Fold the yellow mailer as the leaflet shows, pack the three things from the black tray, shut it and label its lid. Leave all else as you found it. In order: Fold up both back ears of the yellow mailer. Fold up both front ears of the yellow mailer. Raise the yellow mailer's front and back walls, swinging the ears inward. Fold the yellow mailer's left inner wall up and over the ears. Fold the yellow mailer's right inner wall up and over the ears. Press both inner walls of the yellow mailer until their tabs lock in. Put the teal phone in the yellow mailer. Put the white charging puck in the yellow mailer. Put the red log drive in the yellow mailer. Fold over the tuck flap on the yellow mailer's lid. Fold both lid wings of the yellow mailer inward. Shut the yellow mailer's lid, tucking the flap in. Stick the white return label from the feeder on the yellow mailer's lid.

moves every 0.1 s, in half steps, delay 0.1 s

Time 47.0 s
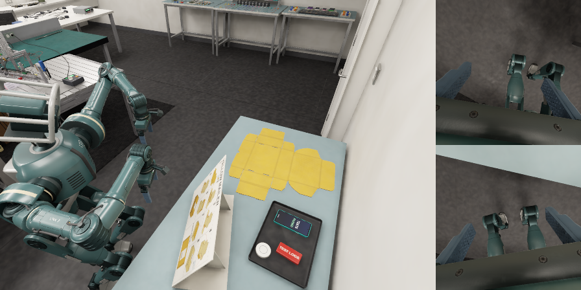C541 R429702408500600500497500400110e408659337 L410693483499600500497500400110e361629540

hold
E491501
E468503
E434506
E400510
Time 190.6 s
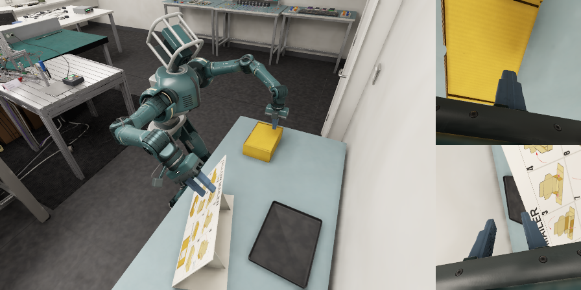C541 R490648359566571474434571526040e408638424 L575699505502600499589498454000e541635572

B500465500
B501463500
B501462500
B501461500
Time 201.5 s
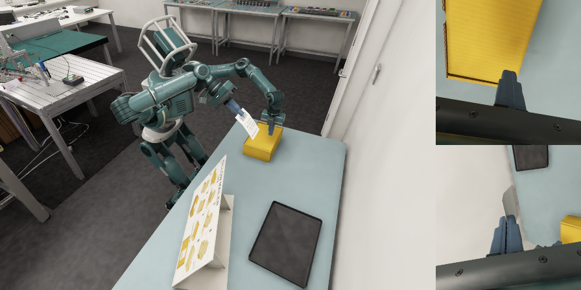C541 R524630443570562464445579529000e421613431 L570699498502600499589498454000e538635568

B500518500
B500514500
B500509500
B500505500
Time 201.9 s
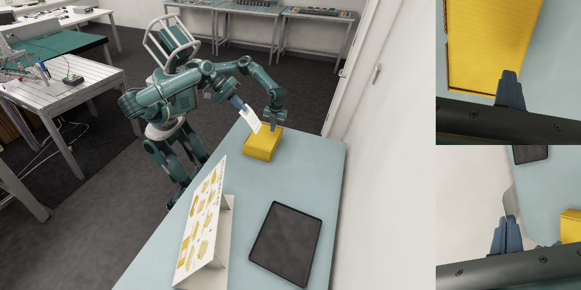C541 R527630449570562464445579529000e424613436 L573699504502600499589498454000e541635573

hold
hold
hold
hold
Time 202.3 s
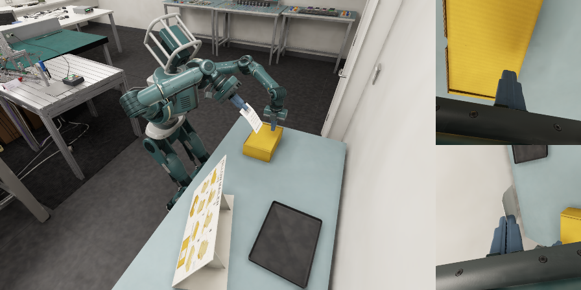C541 R527630450570562464445579529000e424613437 L573699505502600499589498454000e541635573

R501508504
R508548519
R515592534
R518618544
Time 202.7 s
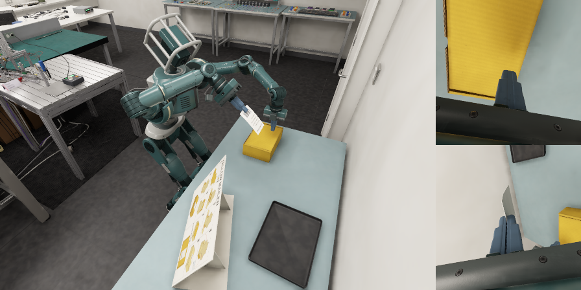C541 R528636452570562464445579529000e425614436 L573699505502600499589498454000e541635573

R520618546e545508502
R519618549
R521614550500502500500
R526610556499502498500
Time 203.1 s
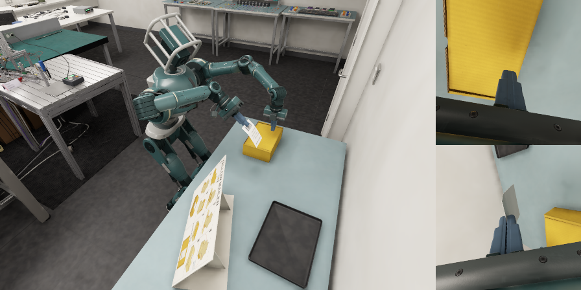C541 R533664464570561463446579529000e438617436 L573699505502600499589498454000e541635574

R532602564497500497500e595518528
R540594573498498494500e607522542
R545584580496500493500e614528554
R550570589495500491500e614534567
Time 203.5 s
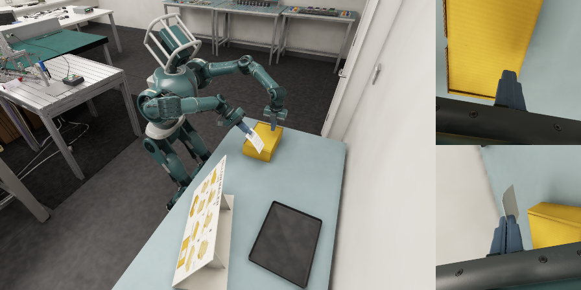C541 R541684478572558462449582527000e461622445 L573699505502600499589498454000e541635574

R554556598495500491500e607534580
R557536604497500490500e595532590
R557520604496500493500e581530592
R548510593498498494500e560522583
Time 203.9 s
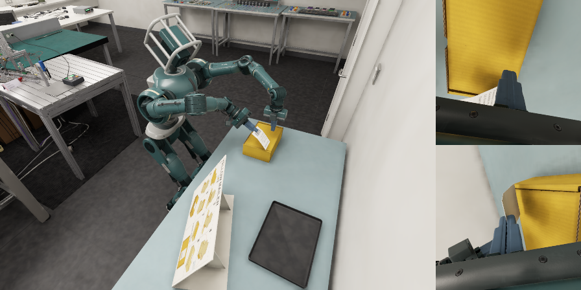C541 R553693499575552459454585524000e481629463 L573699505502600499589498454000e541635573

R537504573499498496500
R522500542
hold
R500500500
